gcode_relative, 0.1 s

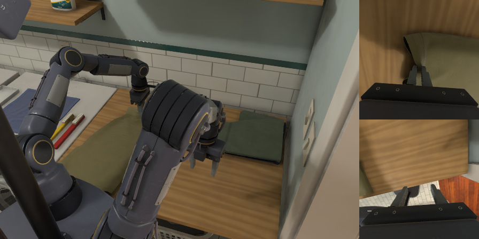R 401 -176 201, -1 0 -100, 21 -98 0, 60. L 605 312 55, -6 -3 -100, -92 -37 6, 11. Base. Camera -135 -528 927, 59 49 -64, 64 -77 -1

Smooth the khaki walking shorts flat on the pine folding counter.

T2 G91 G1 X-0.9 Y-1.0 Z3.2 A0.5 B-0.2 C0.0 S7.1
